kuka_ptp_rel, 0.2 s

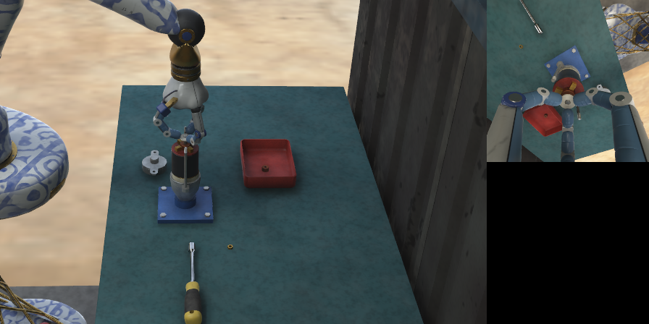R joints 8 24 31 99 -14 61 -118, 494 130 183, 0 0 -100, -83 56 0, 19, tips 0 -18 133, 15 9 132, -15 8 132. Torso joints 524. Base. Camera 1089 -1169 1113, -28 77 -57, 93 36 4

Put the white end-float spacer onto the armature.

PTP_REL {A1 -0.02, A2 0.06, A3 -0.02, A4 0.14, A5 -0.05, A6 -0.19, A7 0.06}
GRIP(4.8)
